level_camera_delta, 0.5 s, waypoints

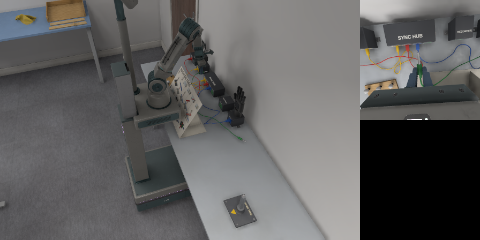R 132 1259 1690, 12 99 2, 30 -2 -95, 12. Base. Camera 1465, -1 72 69, 100 2 0

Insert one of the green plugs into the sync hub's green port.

R512603532505501496488 B500500500
